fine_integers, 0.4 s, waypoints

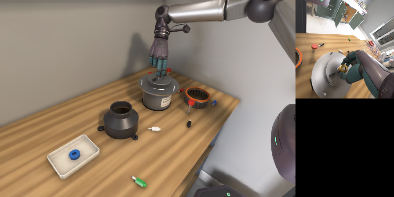R 606 -36 167, 1 -1 -100, -49 87 -2, 21, tips 15 29 124, 23 66 125, 6 64 125, -10 43 56, -22 42 51. Base. Camera 311 544 483, 42 -70 -58, -82 -56 8
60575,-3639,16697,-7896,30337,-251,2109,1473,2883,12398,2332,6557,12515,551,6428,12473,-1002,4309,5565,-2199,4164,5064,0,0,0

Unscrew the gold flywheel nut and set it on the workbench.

60497,-3552,16813,-13270,28561,-212,613,1613,4660,11889,2224,5685,12272,593,5685,12199,-1034,4248,5575,-2166,4163,5056,7,-25,-5
